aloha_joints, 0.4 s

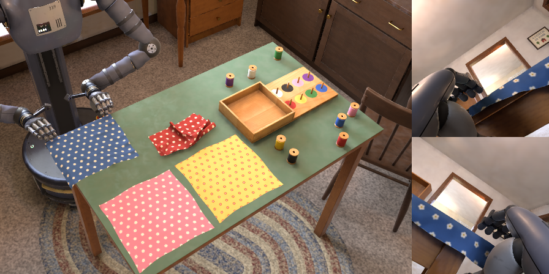R joints 28 54 -94 112 -87 -80 125, 441 -177 -20, 93 15 -34, 33 5 94, 72, tips 15 3 125, 21 90 126, 4 91 125, -13 90 122, -28 92 108. L joints 37 28 -105 106 -76 -94 107, 434 31 -19, 94 -10 -34, -34 4 -94, 72, tips 15 -3 124, 21 -90 126, 4 -90 125, -12 -91 121, -27 -92 108. Torso joints 639. Base. Camera 1659 -393 1310, -52 40 -75, 57 82 4
[0.637, 0.482, -1.837, 1.850, -1.330, -1.645, 1.867, 0.75, 0.015, -0.003, 0.124, 0.021, -0.090, 0.126, 0.004, -0.090, 0.125, -0.012, -0.091, 0.121, -0.027, -0.092, 0.108, 0.488, 0.937, -1.635, 1.951, -1.513, -1.398, 2.186, 0.75, 0.015, 0.003, 0.125, 0.021, 0.090, 0.126, 0.004, 0.091, 0.125, -0.013, 0.090, 0.122, -0.028, 0.092, 0.108, 0.639, 0.000, 0.000, 0.000]

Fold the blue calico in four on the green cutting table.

[0.673, 0.483, -1.829, 1.836, -1.294, -1.624, 1.886, 0.75, 0.015, -0.005, 0.124, 0.021, -0.089, 0.126, 0.004, -0.089, 0.125, -0.013, -0.090, 0.122, -0.027, -0.091, 0.109, 0.526, 0.922, -1.606, 1.920, -1.474, -1.351, 2.200, 0.74, 0.015, 0.005, 0.125, 0.021, 0.090, 0.126, 0.004, 0.089, 0.125, -0.013, 0.089, 0.122, -0.028, 0.092, 0.109, 0.639, 0.000, 0.000, 0.000]
